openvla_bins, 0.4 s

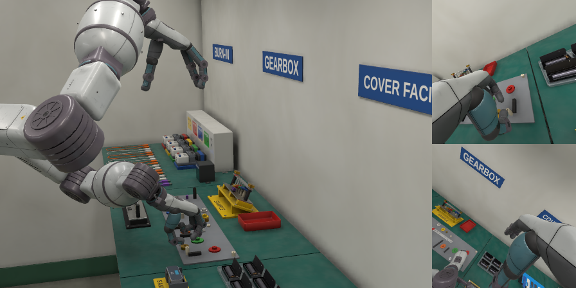R -112 -159 1408, 2 97 22, 94 -10 32, 119, tips 21 -14 152, 30 130 154, 6 130 155. L -88 296 1636, 9 96 27, -80 23 -56, 9, tips 24 -37 134, 26 -80 135, 9 -55 93. Base. Camera 691, -2 -98 -22

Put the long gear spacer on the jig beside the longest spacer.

128 128 128 128 128 128 255 128 128 128 128 128 128 128 128 128 129 150 133 127 128 126 20 128 128 128 128 128 128 128 128 128 128 128 128
